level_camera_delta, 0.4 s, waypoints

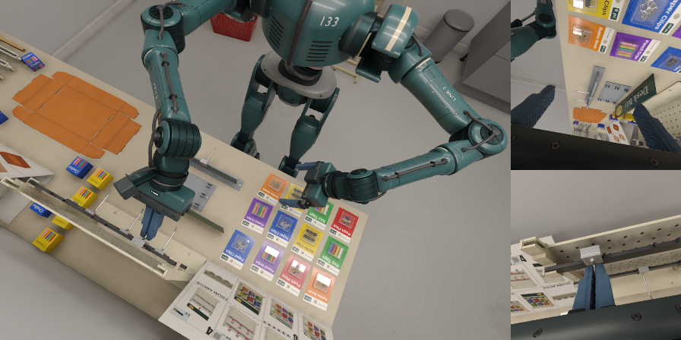R -163 545 96, -33 71 -62, -89 -1 46, 3. L 169 689 262, -57 77 29, -46 0 -89, 110. Base. Camera 878, 8 91 40, 100 -9 0

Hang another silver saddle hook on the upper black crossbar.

R499513498500500500498 L500500500
